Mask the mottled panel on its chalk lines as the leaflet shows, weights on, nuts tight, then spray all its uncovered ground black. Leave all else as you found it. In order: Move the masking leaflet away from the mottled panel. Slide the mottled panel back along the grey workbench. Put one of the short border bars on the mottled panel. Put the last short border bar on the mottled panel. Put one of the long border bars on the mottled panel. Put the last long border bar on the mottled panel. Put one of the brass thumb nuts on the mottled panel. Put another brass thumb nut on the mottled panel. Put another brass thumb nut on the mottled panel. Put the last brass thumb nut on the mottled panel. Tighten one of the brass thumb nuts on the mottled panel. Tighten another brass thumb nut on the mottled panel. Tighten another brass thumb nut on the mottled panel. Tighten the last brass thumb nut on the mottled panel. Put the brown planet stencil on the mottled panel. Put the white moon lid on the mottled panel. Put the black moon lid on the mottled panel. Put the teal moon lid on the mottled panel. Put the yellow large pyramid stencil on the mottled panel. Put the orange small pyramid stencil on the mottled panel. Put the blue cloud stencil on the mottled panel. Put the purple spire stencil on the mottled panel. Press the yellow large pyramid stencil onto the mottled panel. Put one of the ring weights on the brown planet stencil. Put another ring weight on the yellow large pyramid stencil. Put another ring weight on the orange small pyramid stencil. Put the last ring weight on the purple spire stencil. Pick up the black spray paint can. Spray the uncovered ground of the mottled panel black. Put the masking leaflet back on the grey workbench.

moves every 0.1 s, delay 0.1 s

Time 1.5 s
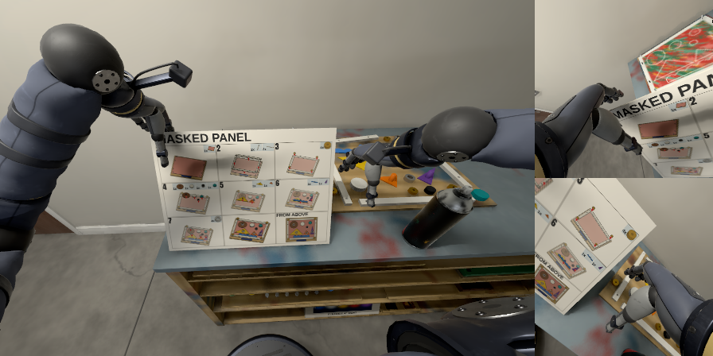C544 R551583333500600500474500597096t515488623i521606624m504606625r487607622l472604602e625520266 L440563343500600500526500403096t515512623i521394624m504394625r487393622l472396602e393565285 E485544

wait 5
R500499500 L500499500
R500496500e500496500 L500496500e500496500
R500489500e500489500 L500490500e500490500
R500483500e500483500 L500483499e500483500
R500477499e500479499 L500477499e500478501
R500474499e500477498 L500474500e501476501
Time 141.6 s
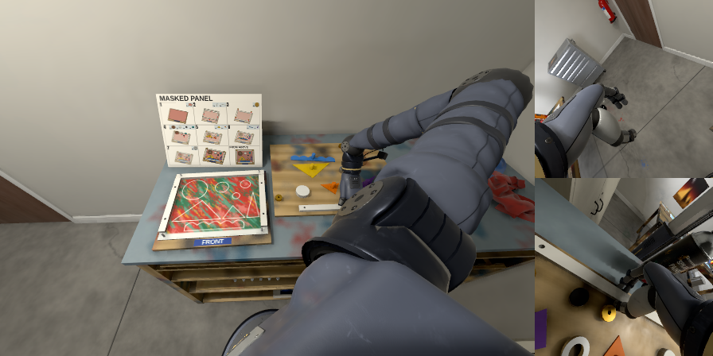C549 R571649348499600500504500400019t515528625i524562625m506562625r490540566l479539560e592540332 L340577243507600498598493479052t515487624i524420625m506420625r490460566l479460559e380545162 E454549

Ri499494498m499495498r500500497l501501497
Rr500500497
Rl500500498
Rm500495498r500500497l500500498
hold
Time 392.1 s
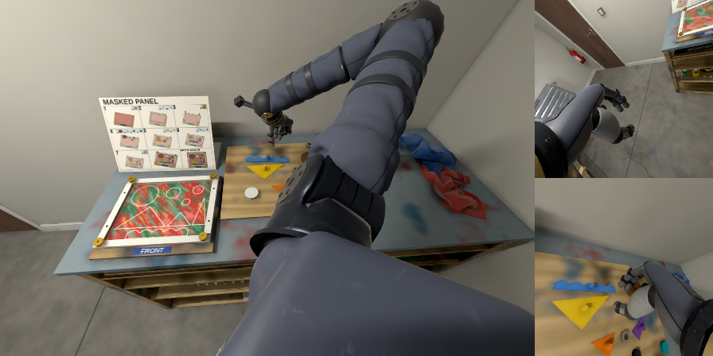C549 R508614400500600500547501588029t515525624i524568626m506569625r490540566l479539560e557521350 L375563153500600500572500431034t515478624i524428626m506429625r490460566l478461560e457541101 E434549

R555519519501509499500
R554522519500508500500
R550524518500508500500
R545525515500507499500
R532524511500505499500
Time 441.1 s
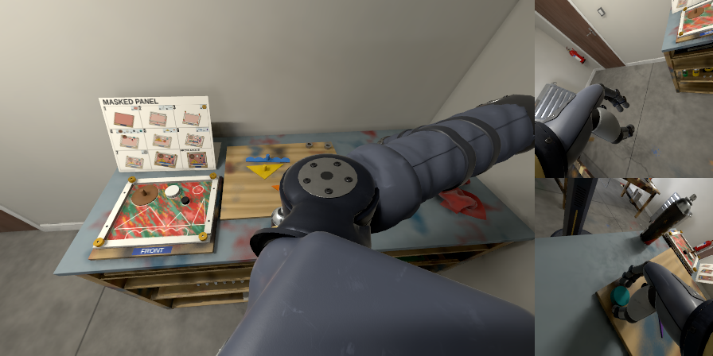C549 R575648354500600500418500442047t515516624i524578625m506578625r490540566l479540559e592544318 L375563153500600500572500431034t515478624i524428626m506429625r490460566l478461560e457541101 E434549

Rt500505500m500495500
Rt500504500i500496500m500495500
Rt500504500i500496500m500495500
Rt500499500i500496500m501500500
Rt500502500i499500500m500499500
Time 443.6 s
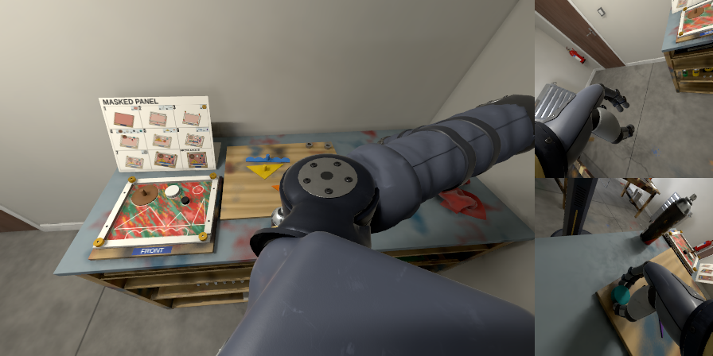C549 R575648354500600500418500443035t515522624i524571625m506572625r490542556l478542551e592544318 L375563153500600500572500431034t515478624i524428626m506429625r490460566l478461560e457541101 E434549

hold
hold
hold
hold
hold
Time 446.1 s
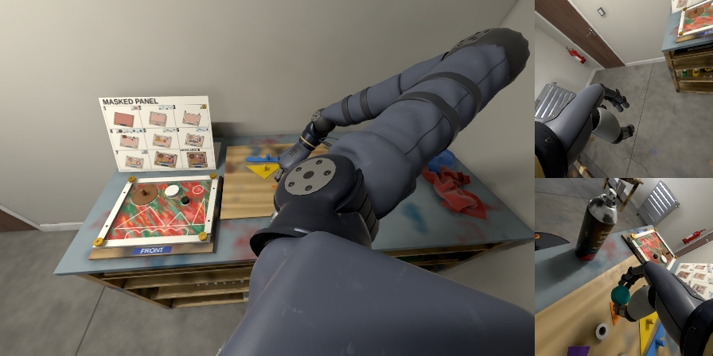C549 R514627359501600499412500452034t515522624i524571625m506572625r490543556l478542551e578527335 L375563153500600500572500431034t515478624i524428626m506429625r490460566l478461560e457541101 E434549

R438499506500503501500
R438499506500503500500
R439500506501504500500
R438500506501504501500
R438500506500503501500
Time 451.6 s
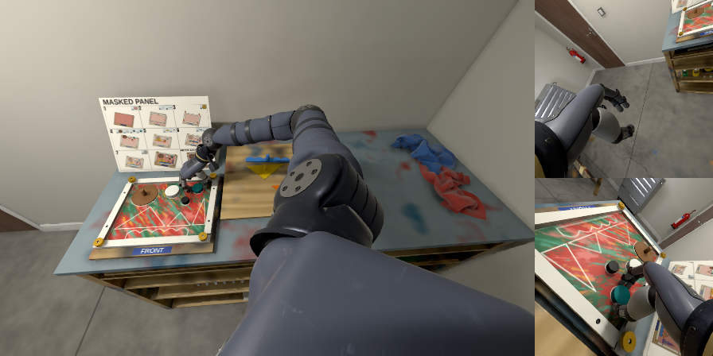C549 R429647367500600500405500467034t515522624i524571625m506571625r490543556l478542551e525573364 L375563153500600500572500431034t515478624i524428626m506429625r490460566l478461560e457541101 E434549

Rt500499500i500501500m500501500
Rt500497500i500503500m500503500
Rt500496500i500504500m500504500
Rt500494500i500507500m500507500r500499502l500499501
Rr500499504l500498503
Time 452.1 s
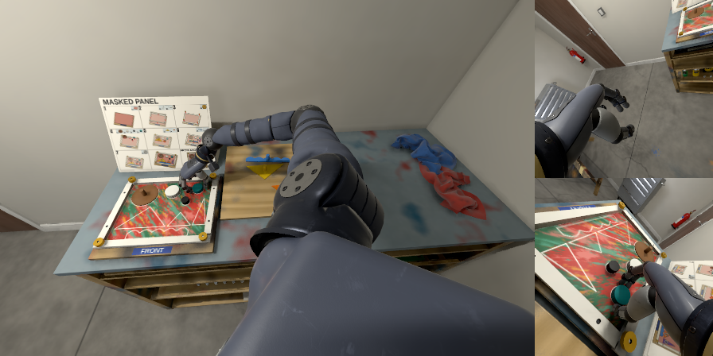C549 R429647367500600500406500467041t515518624i524574625m506574625r490543556l478542551e525573364 L375563153500600500572500431034t515478624i524428626m506429625r490460566l478461560e457541101 E434549

Rl501498506
Rr500499506l500499504
hold
R500494500r500500503l500500502
R500483500r500500502
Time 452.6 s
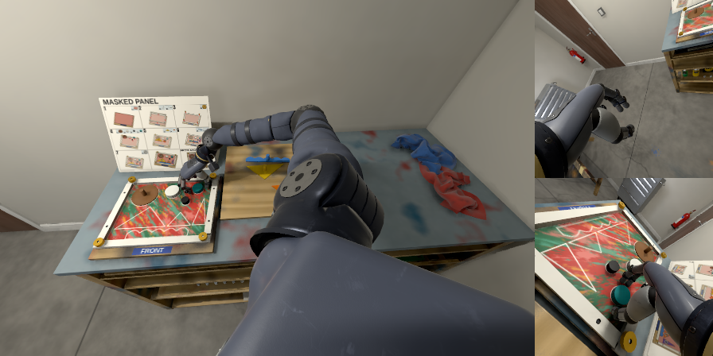C549 R429647367500600500405500467051t515514624i524579625m506580625r490541563l478540556e525573364 L375563153500600500572500431034t515478624i524428626m506429625r490460566l478461560e457541101 E434549

R503470502500499500500t500508500i500493500m500493500r500499503l501499503
R509459504500495500500t500503500i499499500m500499500r500499502
R519460508500489500500t500507499i499497500m500497499r500500499l501500500
R532475514500481500500t500504500i500496500m500495500r499500500l500500501
R542489518499475500500i500496500m500496500r500500501
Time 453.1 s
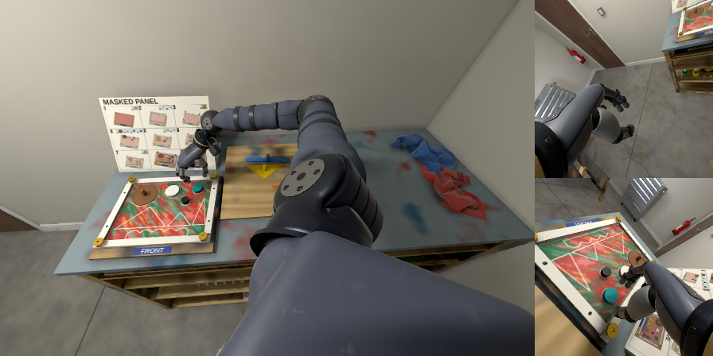C549 R434631369500600500409500460043t515518624i523576625m506577625r490540565l479539559e530566365 L375563153500600500572500431034t515478624i524428626m506429625r490460566l478461560e457541101 E434549

R546497520499473500500t500503501i500496501m500496501r500500501l500500501
R547500521500472499500t500503500i500496500m500496500
R547501520500472499500t500503499i500499500m500498500l500500499
R547500519499472499500t500502500i500498500m500498500
R547501519499472499500t500503500i500498500m500499500
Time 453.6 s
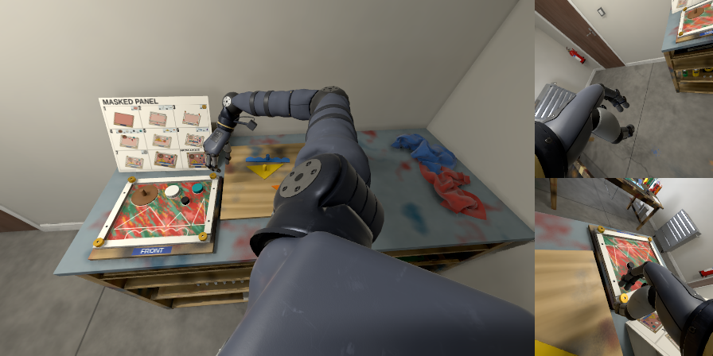C549 R457627379500600501439500421031t515524624i524570625m506570625r490540566l479539560e536561364 L375563153500600500572500431034t515478624i524428626m506429625r490460566l478461560e457541101 E434549

R547502520500473499500t500507499i500496499m500497499r500500498l501500498
R547502521500473499500t499500500i500499500m500499500r500500501l501500501
R547502520500473499500i500501500r500500501
R544505518500473499500m500501501r500500501l500500501
R537511515500478499500t500498500
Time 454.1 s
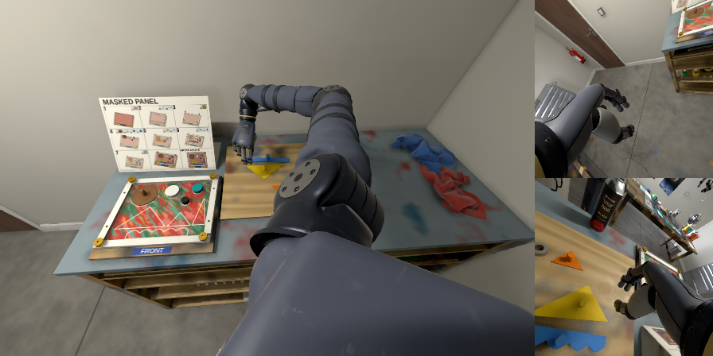C549 R483628390499600500486500401026t515527624i524568625m506568625r490540566l479539559e537560364 L375563153500600500572500431034t515478624i524428626m506429625r490460566l478461560e457541101 E434549

R523517509500486499500e496503501
R512517505500493499500e495503501
hold
hold
hold
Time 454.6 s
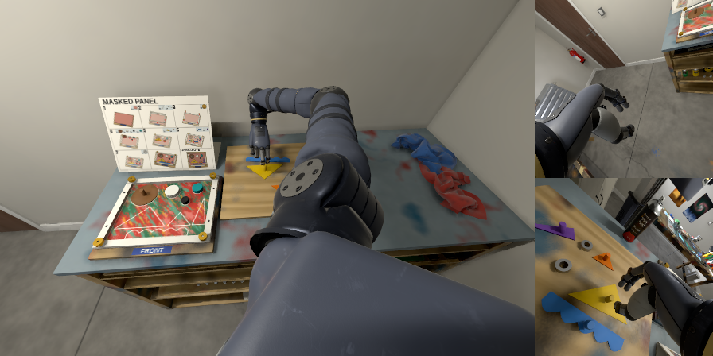C549 R494633395500600500509500400029t515525624i524569625m506569626r490540566l479539559e536561364 L375562153500600500572500431034t515478624i524428626m506429625r490460566l478461560e457541101 E434549

hold
hold
hold
R501509500
R502518500
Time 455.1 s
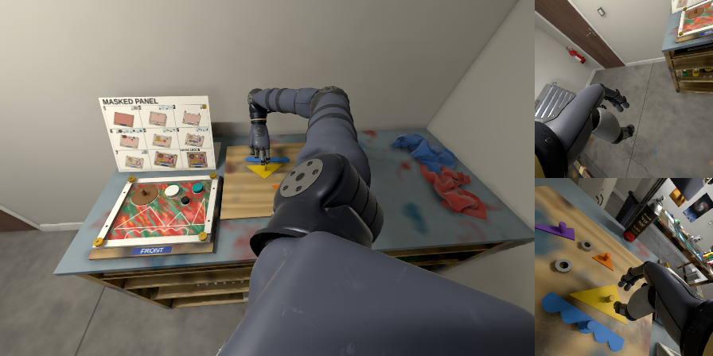C549 R494633395500600500509500400029t515525624i524569625m506569626r490540566l479539559e536561364 L375562153500600500572500431034t515478624i524428626m506429625r490460566l478461560e457541101 E434549

R502522500
R501521500t500502500i500498500m500498499
R500517500t500504499i500499500m500497499r500500499
R500512500t500502500i500498500m500498500r499500500
R500506500t500503500m500499500r500500499
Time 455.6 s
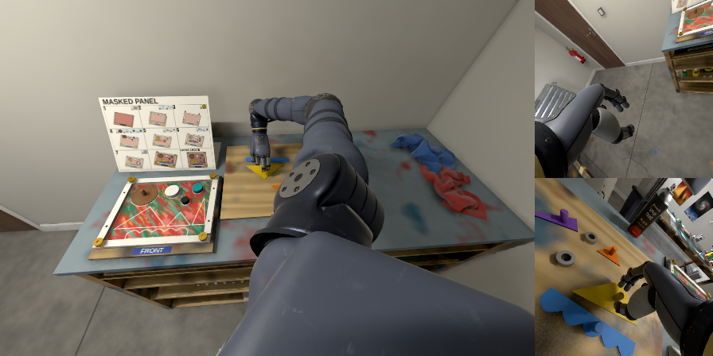C549 R495644395500600500509500400026t515526624i524568625m506567625r490540566l479539559e533566364 L375562153500600500572500431034t515478624i524428626m506429625r490460566l478461560e457541101 E434549

Rt500500501r500500501
R500500500t500502500i500499500m500498500r500500499
Rt500502500i500498500m500497500r500500501
Rt500505500i500496500m500496500
Ri500496500m500495500
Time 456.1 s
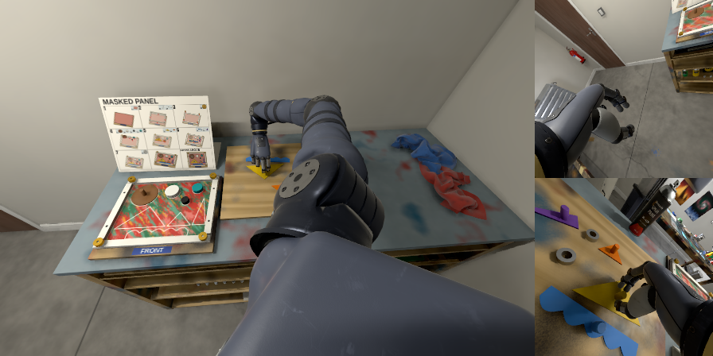C549 R494646395500600500509500400021t515529624i524566625m506565625r490540566l479539559e532567364 L375562153500600500572500431034t515478624i524428626m506429625r490460566l478461560e457541101 E434549

Rt500504500i500496500m500495500
Rt500504500i500496500m500495500
Rt500504500i500496500m500495500
Rt500499500i500496500m500501500
Ri500496500m500501499
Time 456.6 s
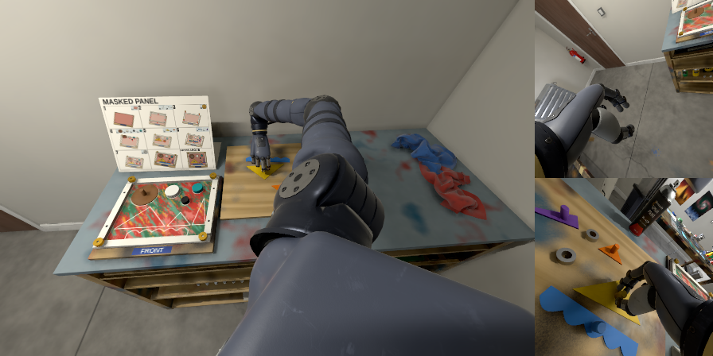C549 R494645395500600500509500400011t515533625i524559625m506559626r490540567l479539559e533567364 L375562153500600500572500431034t515478624i524428626m506429625r490460566l478461560e457541101 E434549

Ri500495500
Ri500495500
Rt500505499i500499500m500498500r500500499
Rt501508498i499499499m500497499r500500497l500500498
Rt501507498i499500499m500498499
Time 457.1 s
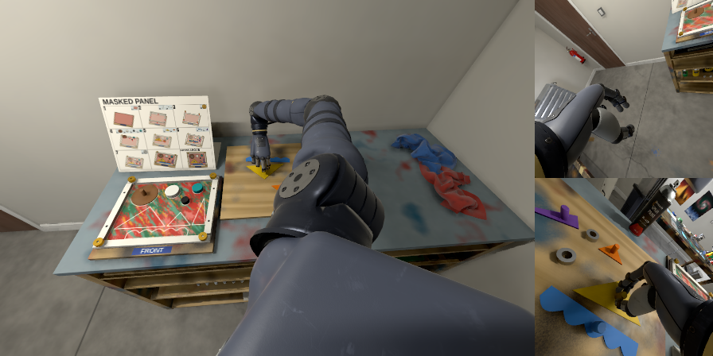C549 R495645395500600500509500400010t515532625i524555626m506560625r490540566l479539559e533567364 L375562153500600500572500431034t515478624i524428626m506429625r490460566l478461560e457541101 E434549

Ri499498499m500498499r500500497l501500497
Rt500506499i499497499m500497499r500500497
Rr500500497l501501498
Rr500500497l500500498
Rl500500498
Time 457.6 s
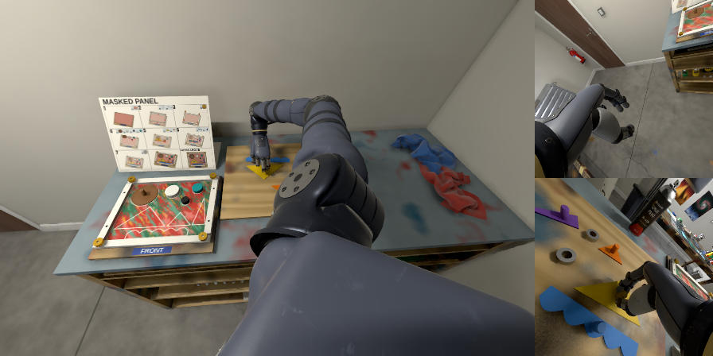C549 R495646395500600500509500400009t515534624i523556625m507560625r490540562l479539556e532567364 L375562153500600500572500431034t515478624i524428626m506429625r490460566l478461560e457541101 E434549

hold
Rr500501498l500501498
hold
hold
Rr500501499l500501499
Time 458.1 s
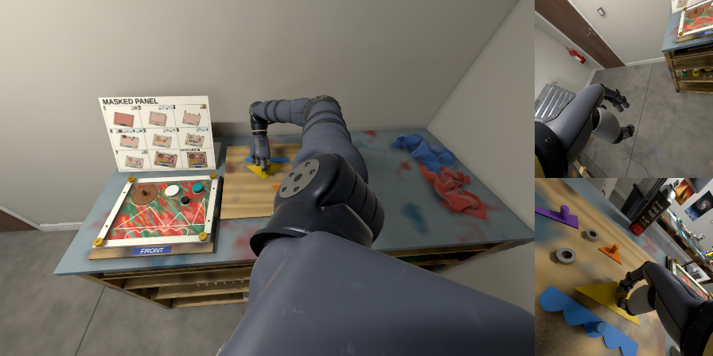C549 R494645395500600500509500400009t515534625i523556625m507560625r490540559l479540553e533567364 L375562153500600500572500431034t515478624i524428626m506429625r490460566l478461560e457541101 E434549

hold
hold
hold
hold
hold
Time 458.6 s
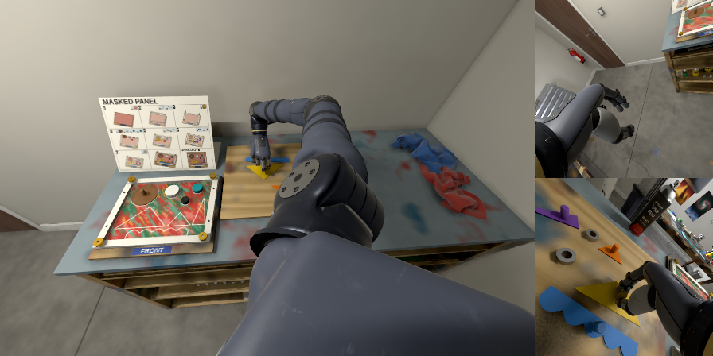C549 R494645395500600500509500400009t515534625i523556625m507560625r490541558l478541552e533567364 L375562153500600500572500431034t515478624i524428626m506429625r490460566l478461560e457541101 E434549

hold
hold
hold
hold
hold
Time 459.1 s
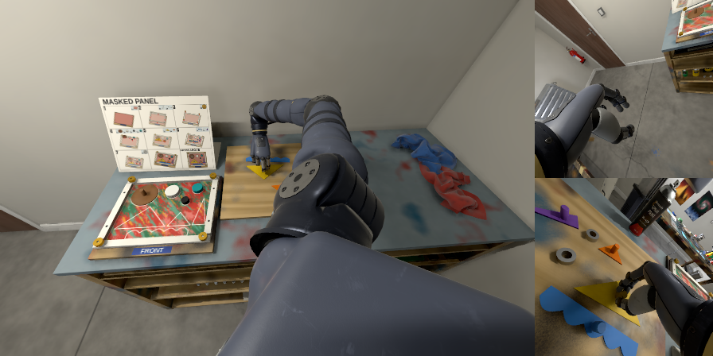C549 R495645395500600500509500400009t515534625i523556625m507560625r490541558l478541552e533567364 L375562153500600500572500431034t515478624i524428626m506429625r490460566l478461560e457541101 E434549

hold
hold
hold
hold
hold
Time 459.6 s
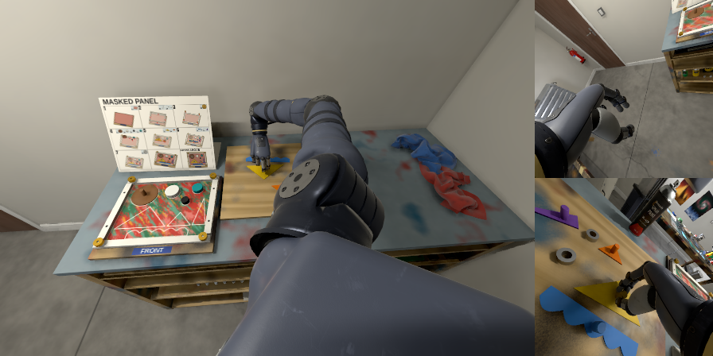C549 R494645395500600500509500400009t515534625i523556625m507560625r490541558l478541552e533567364 L375562153500600500572500431034t515478624i524428626m506429625r490460566l478461560e457541101 E434549

hold
E512500
E539500
E572500
E598500
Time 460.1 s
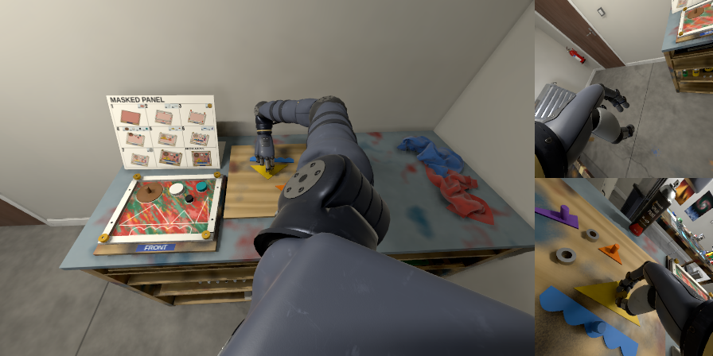C549 R503645395500600500504500400009t515534625i523556625m507560625r490541558l478541552e539567362 L371562160500600500569500427034t515478624i524428626m506429625r490460566l478461560e450541103 E437549

E609500
E601500
E573500
hold
Rt500506498i500498499m499496498r499501500
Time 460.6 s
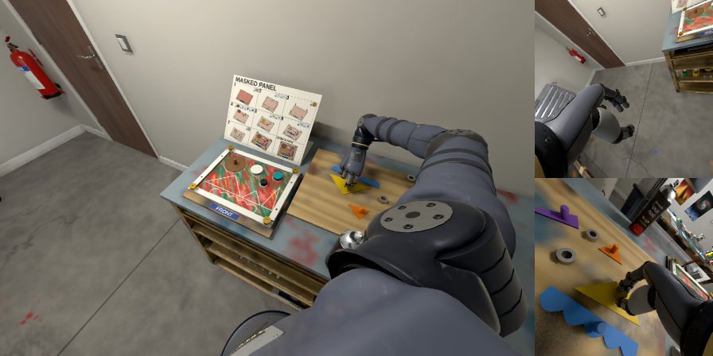C549 R583645371500600500454500411009t515534625i523556625m507560625r490541558l478541552e599567325 L353562232500600500524500403034t515478624i524428626m506429625r490460566l478461560e393541143 E467549

hold
hold
hold
hold
hold
